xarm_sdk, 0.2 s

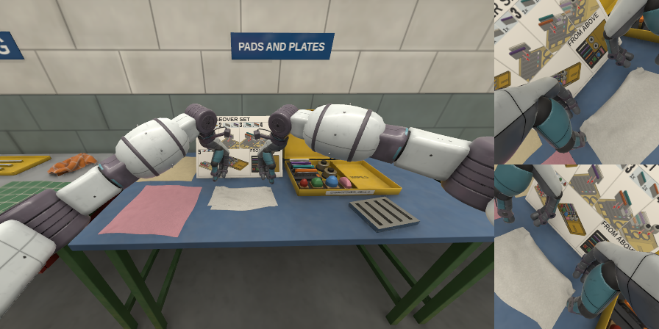R 838 -86 921, -28 -8 -96, 91 28 -29, 43, tips 21 26 153, 30 90 154, 6 90 154. L 854 120 922, -28 8 -96, -91 28 29, 41, tips 21 -28 153, 30 -89 155, 6 -89 155. Base. Camera 258 0 1300, 88 0 -48, 0 -100 0
right.set_servo_cartesian([837.6, -85.9, 920.7, -163.0, -0.2, 107.2])
right.set_gripper_position(309)
right.move_thumb(21.1, 26.3, 152.8)
right.move_index(30.2, 89.9, 154.4)
right.move_middle(5.7, 90.0, 154.4)
left.set_servo_cartesian([853.7, 120.2, 922.1, 163.1, -0.2, -107.1])
left.set_gripper_position(294)
left.move_thumb(21.0, -27.5, 153.3)
left.move_index(29.9, -88.9, 154.5)
left.move_middle(5.7, -89.1, 154.5)
base.move(0.0, 0.0, 0.0)

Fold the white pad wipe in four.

right.set_servo_cartesian([830.4, -83.7, 922.8, -164.3, -0.9, 113.5])
right.set_gripper_position(445)
right.move_thumb(21.1, 15.3, 152.8)
right.move_index(30.2, 100.9, 154.4)
right.move_middle(5.7, 101.0, 154.4)
left.set_servo_cartesian([851.6, 118.3, 923.6, 164.3, -0.8, -113.6])
left.set_gripper_position(430)
left.move_thumb(21.0, -16.5, 153.3)
left.move_index(29.9, -99.9, 154.5)
left.move_middle(5.7, -100.2, 154.5)
base.move(0.1, 0.1, 0.0)
